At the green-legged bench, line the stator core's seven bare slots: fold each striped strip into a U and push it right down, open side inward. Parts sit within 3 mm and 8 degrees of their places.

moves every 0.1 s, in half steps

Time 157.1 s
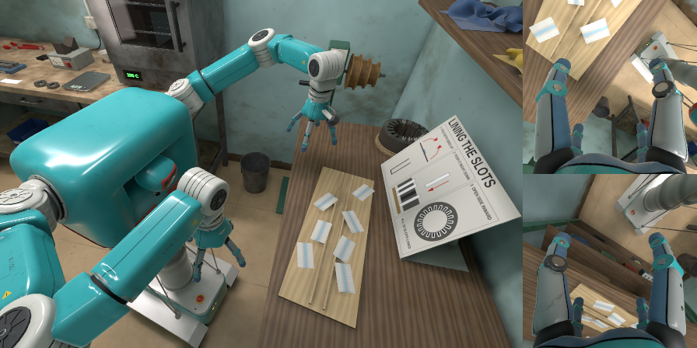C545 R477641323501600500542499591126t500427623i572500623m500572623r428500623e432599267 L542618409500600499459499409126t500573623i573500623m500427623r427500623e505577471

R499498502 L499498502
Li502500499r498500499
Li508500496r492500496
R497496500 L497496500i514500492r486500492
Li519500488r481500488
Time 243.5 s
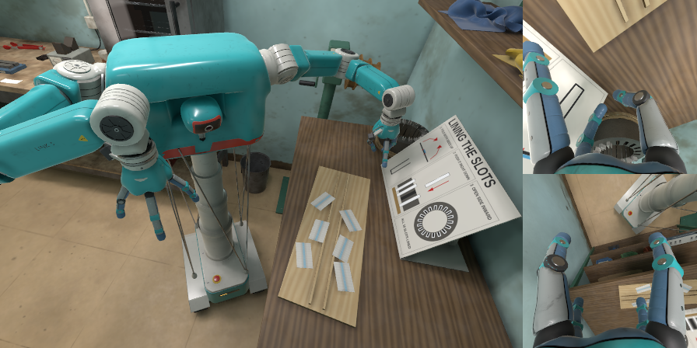C545 R451606329500600500595500531126t500427623i572500623m500572623r428500623e382576324 L612649431510599505401509514017t500515624i596500609m500485624r404500608e581597497

L433524424496510505500
L433524424496510505500
L433526424498512506500
L433526421496512507500e525524435
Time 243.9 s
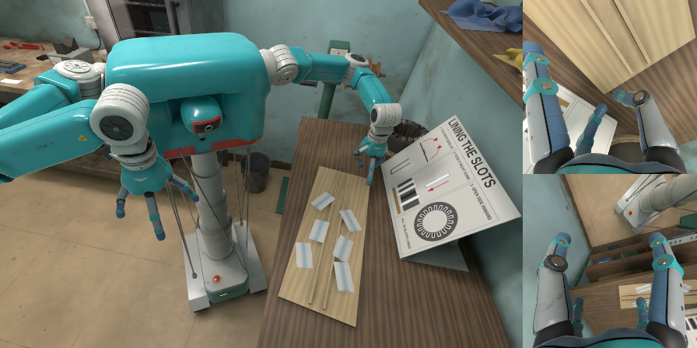C545 R451606329501600500595500531126t500427623i572500623m500572623r428500623e382575324 L598655414506600503403506522017t500515624i596500609m500485624r404500608e587598486

L433526421496510507500e519538433
L433526424498510506500e515546429
L436526426496512505500e509548427
L441528433496510505500e501552433
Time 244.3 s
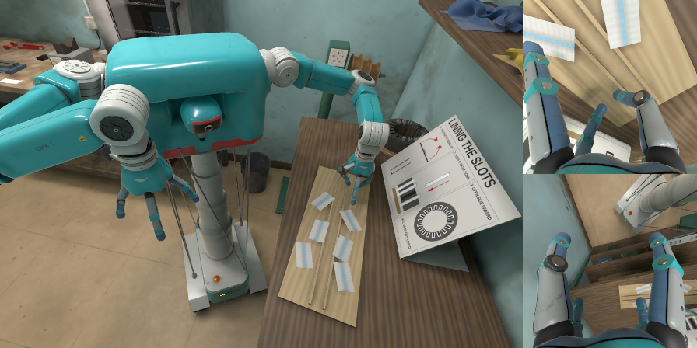C545 R451607329500600500595500531126t500427623i572500623m500572623r428500623e382575324 L584662397503600501404502529017t500515624i596500609m500485624r404500608e590607470

L448526441499510504500e496550437
L459520453499508504500
L468514463497506503500
L481508482
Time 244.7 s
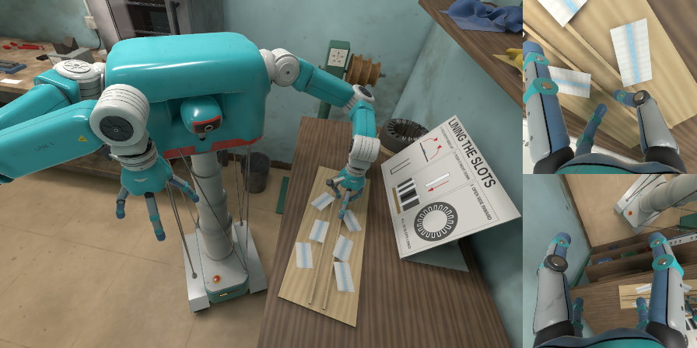C545 R451606329500600500595500531126t500427623i572500623m500572623r428500623e382575324 L576666387500600500406500534017t500515624i596500609m500485624r404500608e589616459

hold
hold
hold
hold
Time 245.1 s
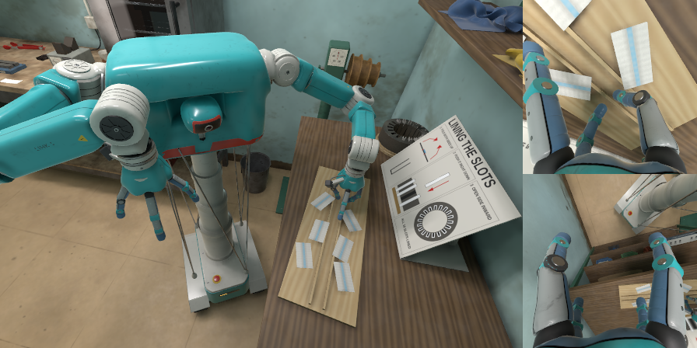C545 R451606329500600500595500531126t500427623i572500623m500572623r428500623e382575324 L576667387500600500406500534017t500515624i596500609m500485624r404500608e589617458

L497506500496500489500
L497514500493498481500
L496514502494498485500
L496512502497500495500
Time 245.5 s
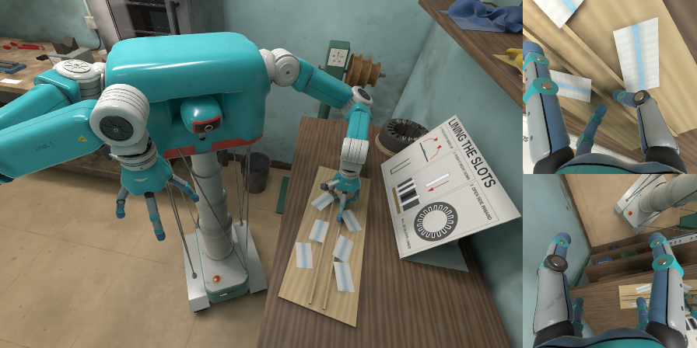C545 R451606329500600500595500531126t500427623i572500623m500572623r428500623e382575324 L575669387510599497406510533017t500515624i596500609m500485624r404500608e588618459

L493504505
L493496512
L493492515
L494496513
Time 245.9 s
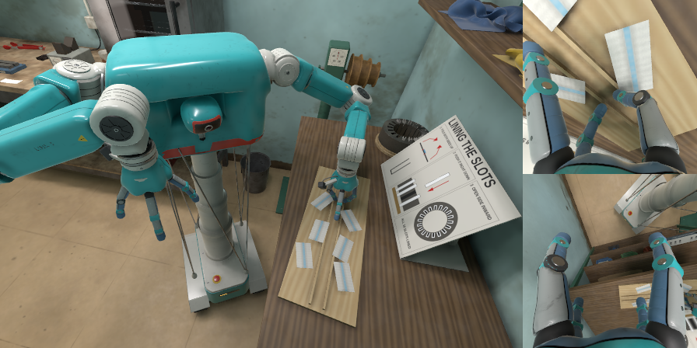C545 R451606329500600500595500531126t500427623i572500623m500572623r428500623e382575324 L574669389510599496406511533017t500515624i596500609m500485624r404500608e588618460

L497498513
L500498513
L498498512
L497498510
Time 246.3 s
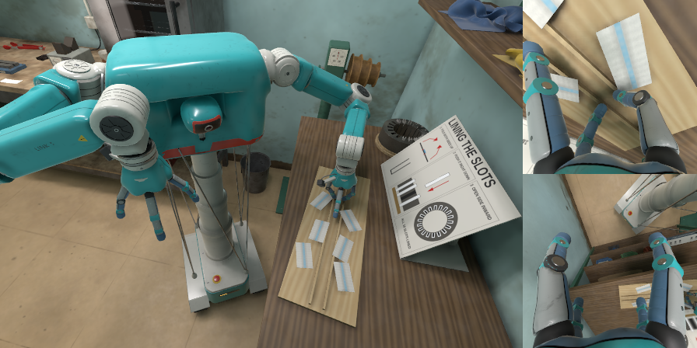C545 R451606329500600500595500531126t500427623i572500623m500572623r428500623e382575324 L574670391510599496406510533017t500515624i596500609m500485624r404500608e588617463

L495498512
L498498512
L499498507
hold
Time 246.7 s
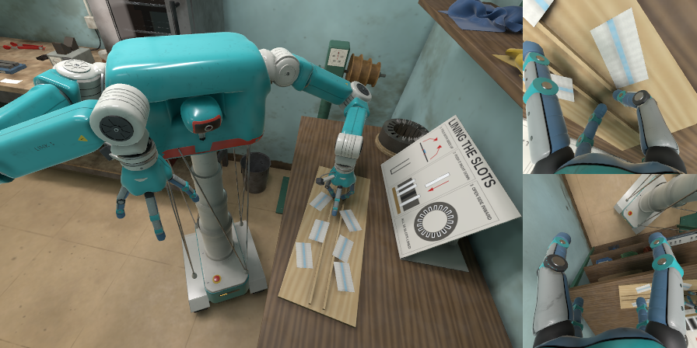C545 R451606329500600500595500531126t500427623i572500623m500572623r428500623e382575324 L573670393510599496406511533017t500515624i596500609m500485624r404500608e588616464

L499492502
L500486500502500501500
L503484500505500509500
L503486500506500518500e501500498
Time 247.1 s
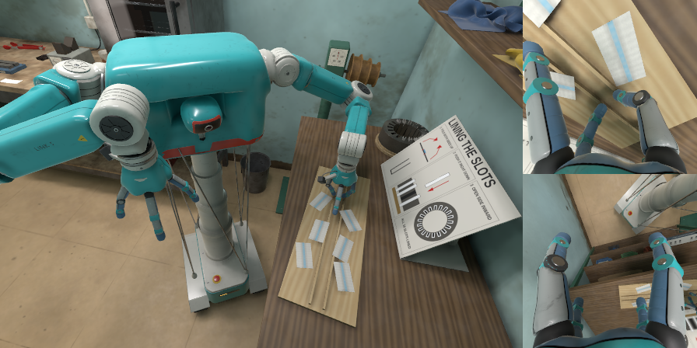C545 R451606329500600500595500531126t500427623i572500623m500572623r428500623e382575324 L573668393505600499406505533017t500515624i596500609m500485624r404500608e589615464

L503490500504500514500
hold
hold
L499498502
L497496500
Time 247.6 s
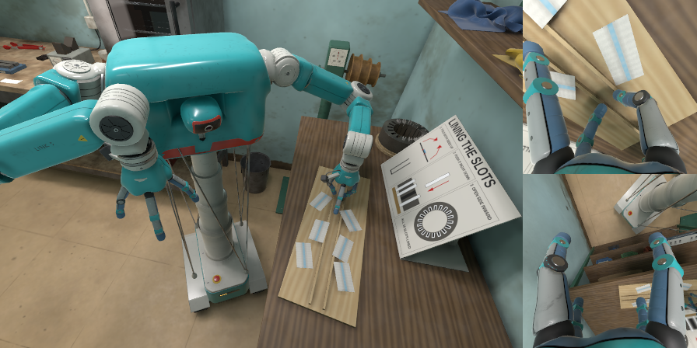C545 R451606329500600500595500531126t500427623i572500623m500572623r428500623e382575324 L573667393501600500406501534017t500515624i596500609m500485624r404500608e589615464

L481490492500508500500
L463484482500516500500
L448484475500520500500
L438488472500522500500
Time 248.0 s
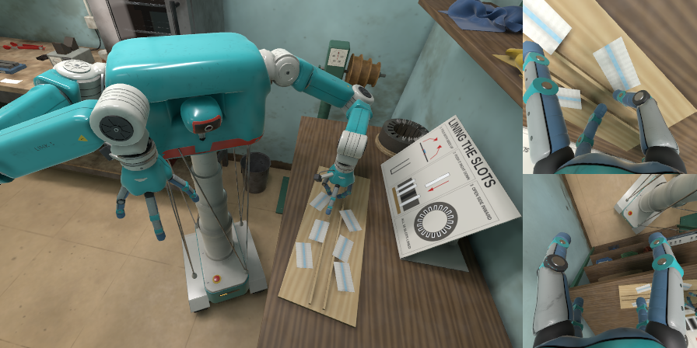C545 R451606329500600500595500531126t500427623i572500623m500572623r428500623e382575324 L567665389501600500409501542017t500515624i596500609m500485624r404500608e589617458

L438494472500522503500
L444498474500522503500e499506448
L455506479500518500500e499502457
L467510483500514500500
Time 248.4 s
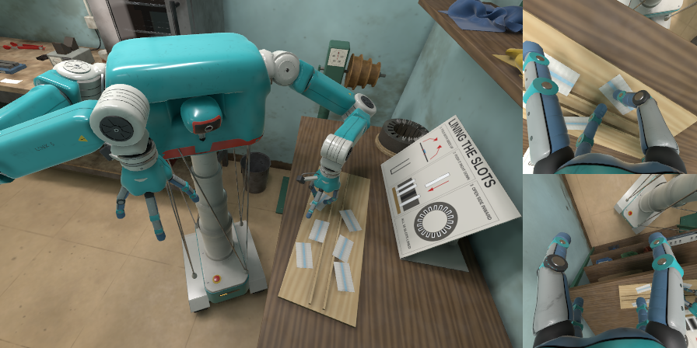C545 R451606329500600500595500531126t500427623i572500623m500572623r428500623e382575324 L555665383500600500417500556017t500515624i596500609m500485624r404500608e588619447

L481506492
hold
hold
hold
hold
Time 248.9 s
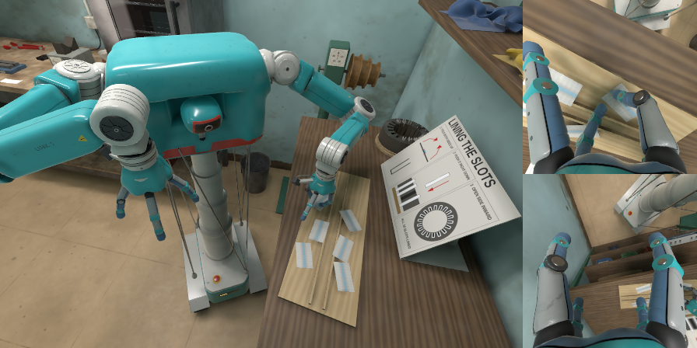C545 R451606329500600500595500531126t500427623i572500623m500572623r428500623e382575324 L552666382500600500419500559017t500515624i596500609m500485624r404500608e587621445

L494518498498510499500
L488534495497518497500
L490532497498514499500
L496520499
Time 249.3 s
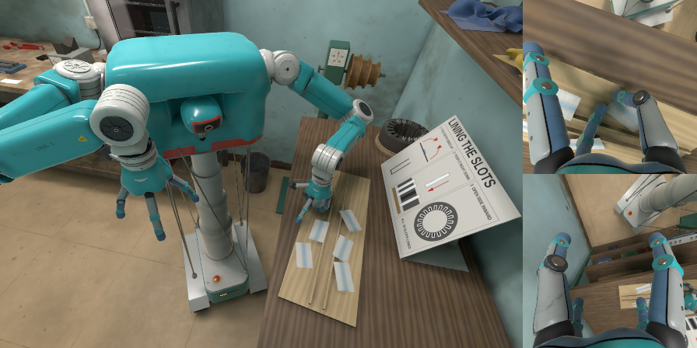C545 R451606329500600500595500531126t500427623i572500623m500572623r428500623e382575324 L551672381501600499425501566017t500515624i596500609m500485624r404500608e586623444

L502508504
L506504508
L511504509500496500500t500501500
L514504512500492500500
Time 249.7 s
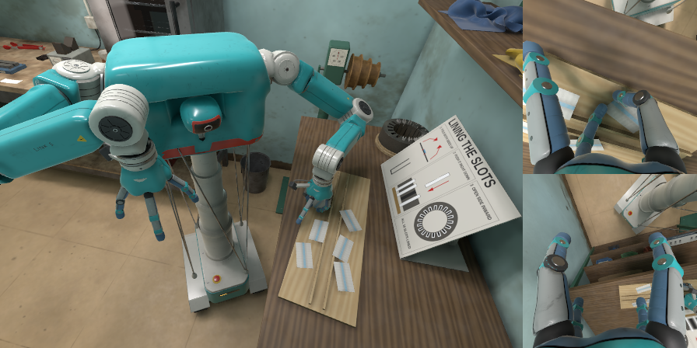C545 R451607329501600500595500531126t500427623i572500623m500572623r428500623e382575324 L552672381501600499423501564016t500515623i596500609m500485623r404500608e586622445

L517502514500488500500m500499500
L518502515501484498500
L522502518501482498500t500502501m500498500
L526502522501478498500
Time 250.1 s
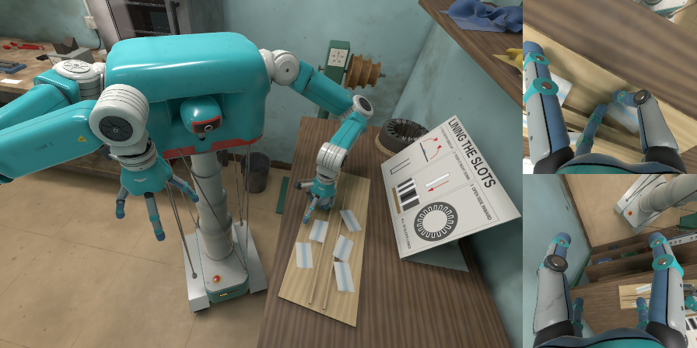C545 R451607329501600500595500531126t500427623i572500623m500572623r428500623e382575324 L555672384501600499418501557016t500515623i596500609m500485623r404500608e587621449

L529502527500472500500
L533502535500468500500
L534502549501470498500t500502501e502484557
L533502561501476498500e502476567
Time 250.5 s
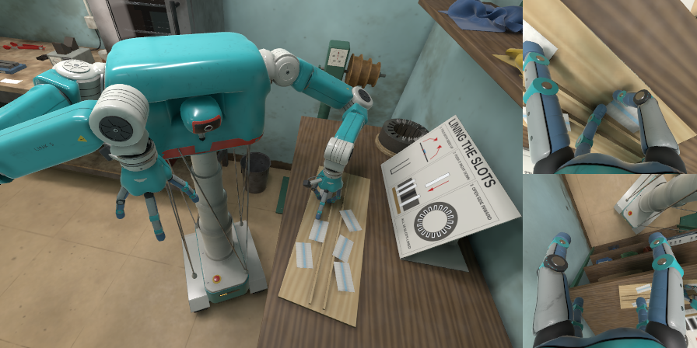C545 R451606329501600500595500531126t500427623i572500623m500572623r428500623e382575324 L562672392501600499407501536018t500515623i596500609m500484623r404500608e588618458

L529502568500486500500e504464573
L527502574
L525500576503500500500
L524500574503502500500
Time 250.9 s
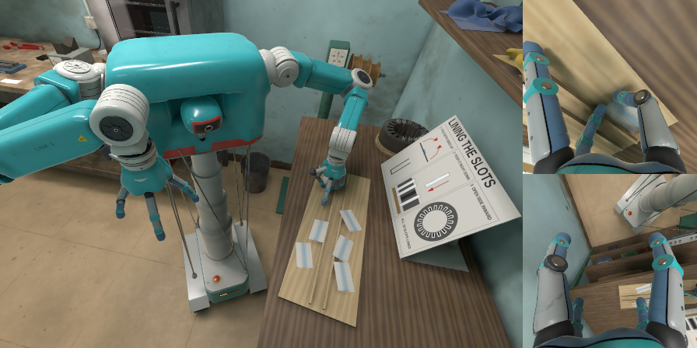C545 R451606329500600500595500531126t500427623i572500623m500572623r428500623e382576324 L568672406501600499406501533017t500515623i596500609m500484623r404500608e589608473

L520500563
L516500552t500503501
L512500539
L510500529
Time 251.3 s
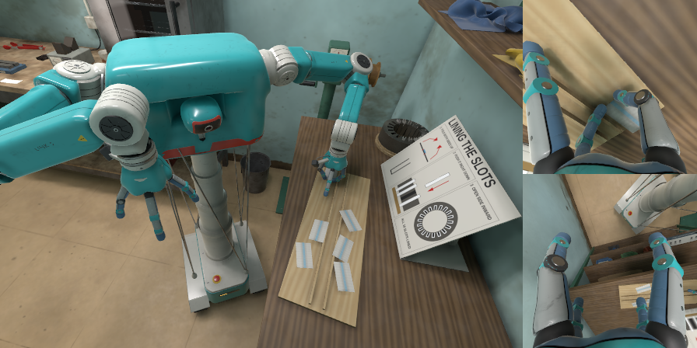C545 R451606329501600500595500531126t500427623i572500623m500572623r428500623e382575324 L571672416501600499406501533018t500516623i596500609m500484623r404500608e588597482

L506500518t500502502e496490515
Lt500498500m500504499e496502507
L502500507t500494497i498500502m500509496r503500503
Lt500501500i500500499m500500501r499500500
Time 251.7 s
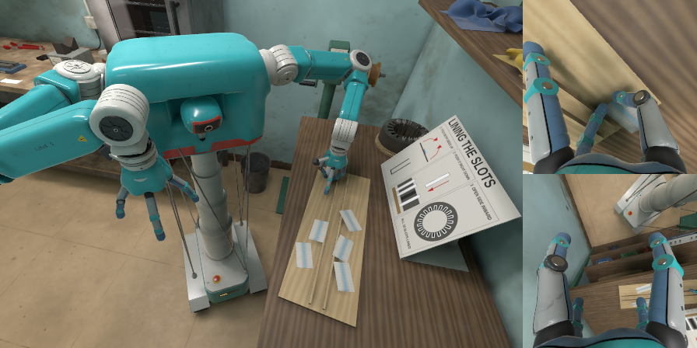C545 R451606329500600500595500531126t500427623i572500623m500572623r428500623e382575324 L571673418501600500406501533010t500513622i596500609m500489621r405500609e588596484

L500492503t500502501
L498480499
L498472499i502500498
L502470504i502500498
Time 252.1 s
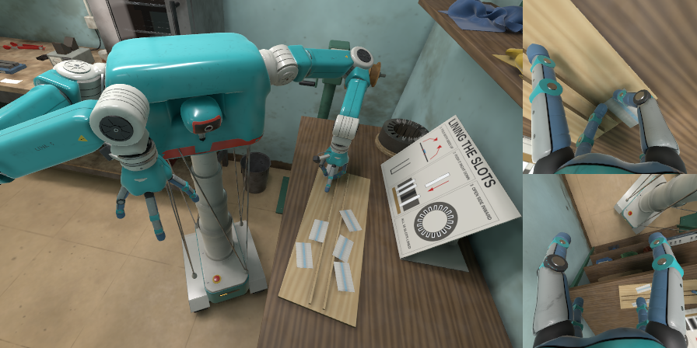C545 R451606329500600500595500531126t500427623i572500623m500572623r428500623e382575324 L571669417501600499406501533017t500516623i593500611m500485623r405500609e588593484

L506478521503500500500i502500498m500499500
L512488536506500499500
L515492544507500498500i502500498
L516494547507500498500i502500498
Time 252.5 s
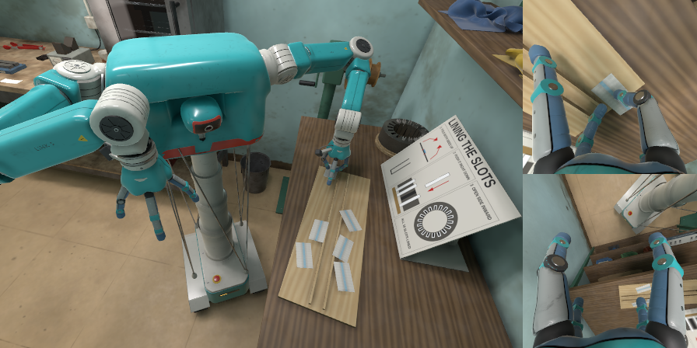C545 R451606329500600500595500531126t500427623i572500623m500572623r428500623e382575324 L574666424502600503406501533018t500516623i592500612m500485623r405500609e587586488

L514494543506500499500i502500498
L512496533506500499500i502500498
L507496519i502500498
hold
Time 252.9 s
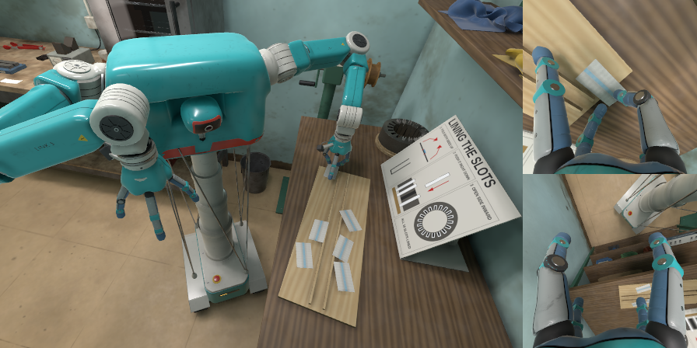C545 R451606329500600500595500531126t500427623i572500623m500572623r428500623e382575324 L576666431502600506406500534018t500516623i590500614m500484623r405500609e584584493

Li504500497
L499498502
hold
Li503500497
Li503500497
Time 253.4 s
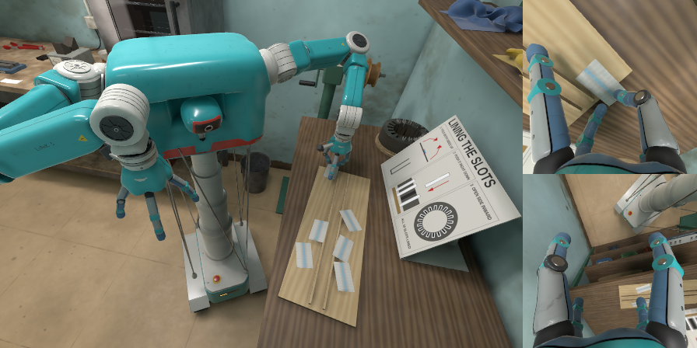C545 R451606329500600500595500531126t500427623i572500623m500572623r428500623e382575324 L576666431502600507406500534018t500516623i593500611m500484623r405500609e584583493

Li503500497
Lt500509500i502500498m500493499r495500495
Lt500513499i494500505
Lt500514499m500493499
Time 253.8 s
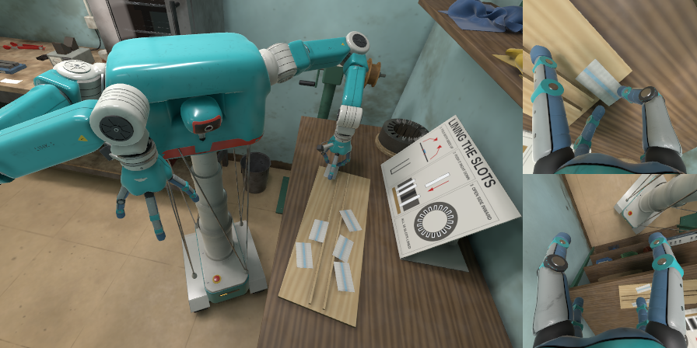C545 R451606329500600500595500531126t500427623i572500623m500572623r428500623e382575324 L576666431502600507406500534033t500526623i590500614m500479622r402500607e584583493

Lt500510500i485500510m500491501
Li487500508m500490501
Lm500490501
Li494500503
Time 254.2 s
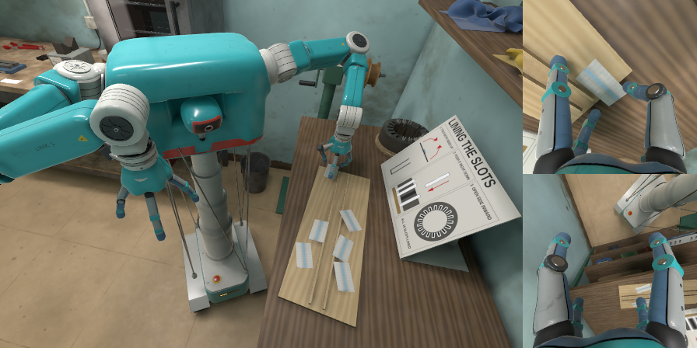C545 R451606329500600500595500531126t500427623i572500623m500572623r428500623e382575324 L576666431502600507406500534050t500533623i577500622m500469623r401500606e584583493

Li495500502r498500498
Li495500502
Li495500502
Li495500501r500500499
hold
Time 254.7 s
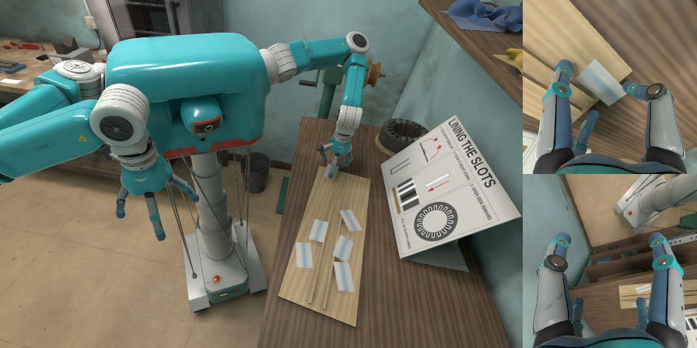C545 R451606329500600500595500531126t500427623i572500623m500572623r428500623e382575324 L576666431502600507406500534053t500533623i570500625m500467623r400500605e584583493

Li496500501r502500501
Li504500497
Li494500501
Li493500501r497500498
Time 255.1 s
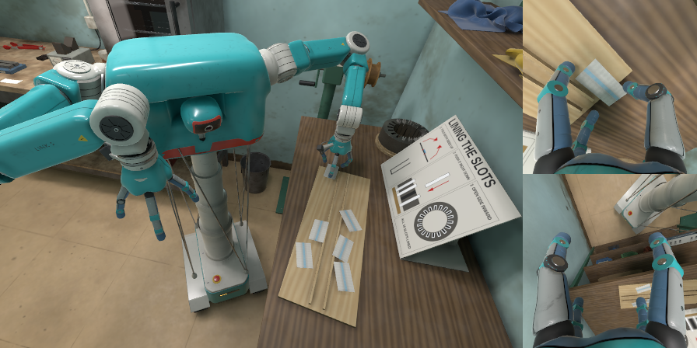C545 R451606329500600500595500531126t500427623i572500623m500572623r428500623e382575324 L576666431502600507406500534053t500533623i566500625m500467623r405500608e584583493

Li490500502
Li492500501
Li493500500
Li494500500
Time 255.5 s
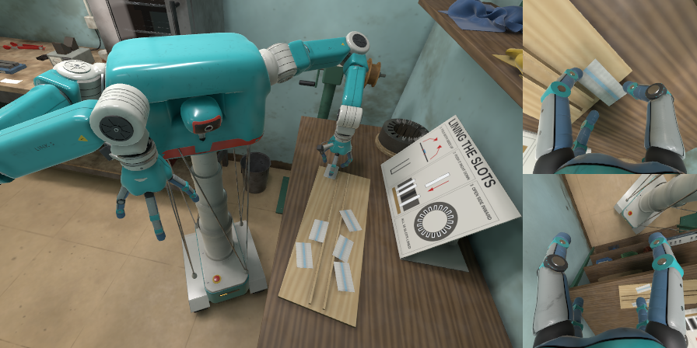C545 R451606329500600500595500531126t500427623i572500623m500572623r428500623e382575324 L576666431502600507406500534053t500533623i557500626m500467623r401500606e584583493

Li494500500
Li494500499
Li495500499
Li495500499
Li495500499
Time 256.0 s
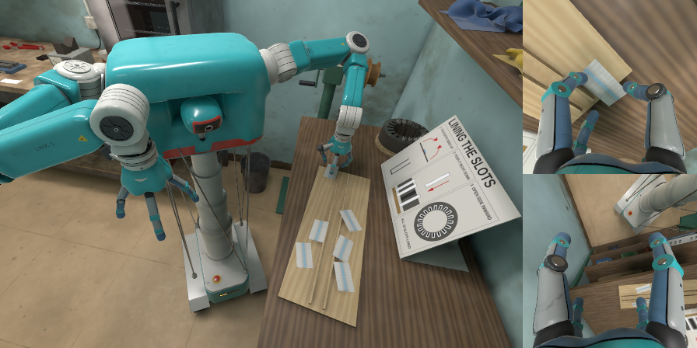C545 R451606329500600500595500531126t500427623i572500623m500572623r428500623e382575324 L576666431502600507406500534053t500533623i548500625m500467623r401500606e584583493

Li495500498
Li495500498
hold
hold
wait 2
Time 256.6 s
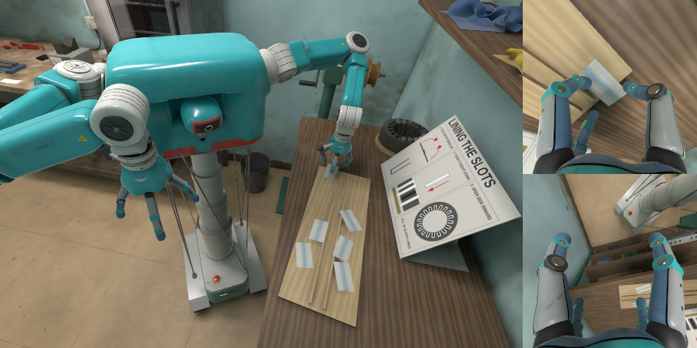C545 R451606329500600500595500531126t500427623i572500623m500572623r428500623e382575324 L576666431502600507406500534053t500533623i542500623m500467623r401500606e584583493

hold
hold
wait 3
L504508508492504504500
L507516516482506506500
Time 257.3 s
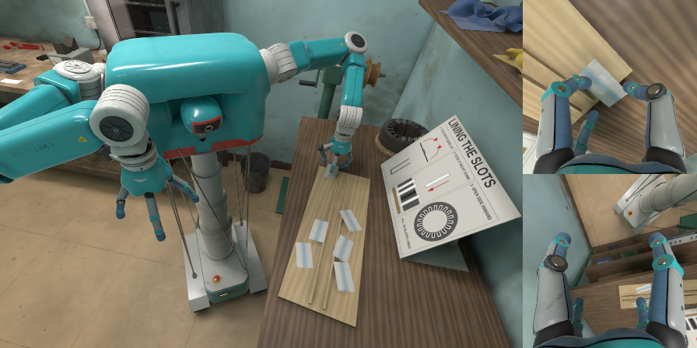C545 R451607328500600500595500531126t500427623i572500623m500572623r428500623e382575324 L577667432501600503406500535053t500533623i542500623m500467623r401500606e583584495

L511518522478506508500e448540569
L511518522478506508500e442548566
L507522514479504506500e452538548
L503524505482502506500e469524528
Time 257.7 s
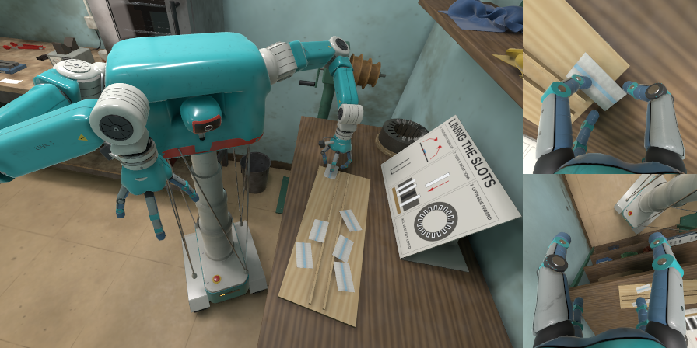C545 R451606329500600500595500531126t500427623i572500623m500572623r428500623e382575324 L578671435496599489408500538053t500533623i542500623m500467623r401500606e572592508

L500520500e485518511
L499514502
L499506502
hold
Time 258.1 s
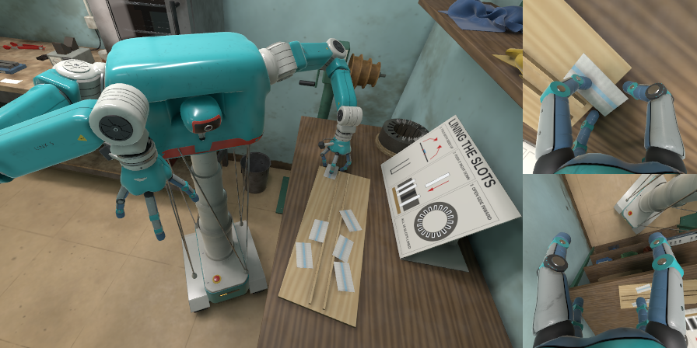C545 R451606329501600500595500531126t500427623i572500623m500572623r428500623e382575324 L578674435494598484408501539053t500533623i541500622m500467623r401500606e570595510

L499504502
hold
Lt500491500m500507500
Lt500490500m500506500
Lt500491500m500506501
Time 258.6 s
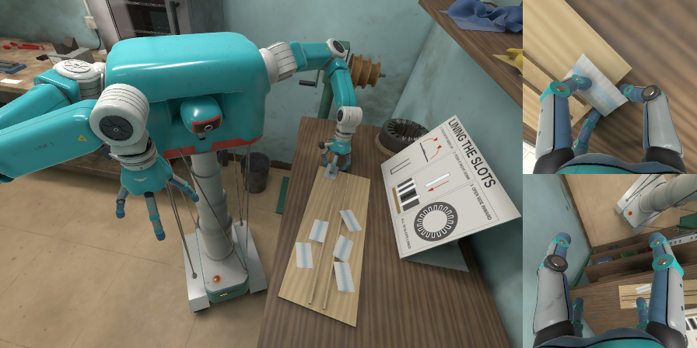C545 R451606329501600500595500531126t500427623i572500623m500572623r428500623e382575324 L578675435494598483408501539041t500526624i541500622m500471624r401500606e570595510

Lt500489499m500506500
Lt500488498m500507500
Lt500487497m500508499
Lt500493497m500506499
